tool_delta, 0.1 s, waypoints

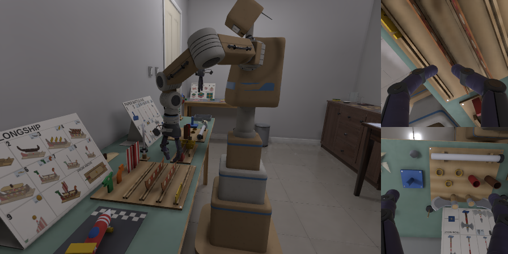R 75 109 1527, 0 100 0, -18 0 -98, 126, tips 0 -74 146, 0 74 147. L -72 328 771, 0 100 0, -78 0 62, 19, tips 0 18 145, 0 -17 146. Base. Camera 423, 0 25 97, 100 -2 0

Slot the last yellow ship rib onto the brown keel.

R500500500500500500500i500500500 L545446513501500473501t500499500i500501500 B500499500
